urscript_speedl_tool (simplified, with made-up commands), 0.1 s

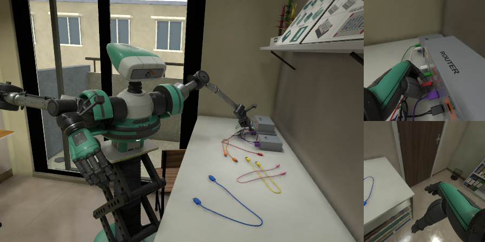R -202 353 640, 42 88 20, 40 1 -91, 96, tips 15 -12 123, 21 106 124, 4 106 125, -13 107 122, -28 104 102. L 517 527 1626, 53 85 -5, -8 -1 -100, 1, tips 14 -35 124, 16 -58 126, 7 -44 66, -10 -42 59, -21 -41 54. Base. Camera 568, 2 29 96, 100 -5 0

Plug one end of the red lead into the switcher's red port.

right: speedl(in_tool([0.000, 0.000, 0.000, 0.00, 0.00, 0.00]), a=5)
right: rq_move(0)
right: set_thumb([0.000, 0.000, 0.000])
right: set_index([0.000, 0.000, 0.000])
right: set_middle([0.000, 0.000, 0.000])
right: set_ring([0.000, 0.000, 0.000])
right: set_little([0.000, 0.000, 0.000])
left: speedl(in_tool([-0.008, -0.014, 0.007, 0.00, 0.00, 0.00]), a=5)
left: rq_move(255)
left: set_thumb([0.000, 0.000, 0.000])
left: set_index([0.000, 0.000, 0.000])
left: set_middle([0.000, 0.000, 0.000])
left: set_ring([0.000, 0.000, 0.000])
left: set_little([0.000, 0.000, 0.000])
set_base([0.000, 0.000, 0.00])
